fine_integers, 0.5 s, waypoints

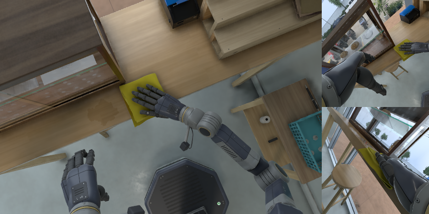R 561 -27 947, 36 32 -87, 65 59 49, 29, tips 55 104 74, 27 144 97, 4 154 102, -18 145 98, -40 125 83. L 421 177 1288, 0 0 -100, -100 0 0, 96, tips 15 12 123, 21 -106 124, 4 -106 125, -13 -107 122, -28 -104 102. Camera 451 -3 1969, 10 -5 -99, -39 -92 0
56053,-2704,94738,11567,26098,6727,2950,5510,10414,7435,2670,14374,9690,443,15353,10187,-1769,14453,9755,-3993,12516,8262,42118,17722,128779,22198,-22202,-13,9600,1500,1196,12309,2112,-10563,12424,399,-10617,12531,-1257,-10692,12153,-2816,-10435,10223

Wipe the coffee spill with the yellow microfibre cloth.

56307,-6901,94198,14012,24804,5922,2820,5328,10322,7685,2555,14168,9861,439,15190,10398,-1829,14278,9958,-3994,12529,8266,42204,17674,128757,22207,-22210,-28,9600,1500,1196,12309,2112,-10563,12425,399,-10617,12531,-1257,-10692,12153,-2816,-10435,10223
